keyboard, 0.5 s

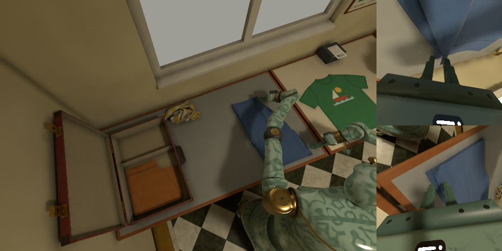R 655 1069 319, -59 79 -14, -78 -61 -14, 22. L 408 1067 660, -55 73 42, -84 -45 -31, 22. Base. Camera 1110, -7 91 41, 100 7 0

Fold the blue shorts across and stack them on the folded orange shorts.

R> d10 r7 w3 i2 e2 l3 L> d9 r7 i2 l3
